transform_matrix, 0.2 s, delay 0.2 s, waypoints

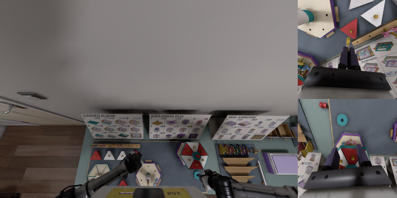R 22 -337 214, 0 0 -100, -25 97 0, 48. L 113 81 174, 0 0 -100, 67 74 0, 5. Base. Head 0 69. Camera 216 0 995, 36 0 -93, 0 -100 0
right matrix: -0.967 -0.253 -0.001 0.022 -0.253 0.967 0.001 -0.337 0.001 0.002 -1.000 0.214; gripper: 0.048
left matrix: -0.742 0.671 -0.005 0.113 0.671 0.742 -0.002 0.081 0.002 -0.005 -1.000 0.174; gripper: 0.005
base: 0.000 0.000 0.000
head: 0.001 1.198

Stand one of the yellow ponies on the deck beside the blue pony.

right matrix: -0.970 -0.244 -0.005 0.022 -0.244 0.970 0.003 -0.337 0.004 0.004 -1.000 0.214
left matrix: -0.999 0.042 0.002 0.064 0.042 0.999 0.000 0.021 -0.002 0.000 -1.000 0.185; gripper: 0.000
base: 0.000 0.000 0.001
head: -0.008 1.199
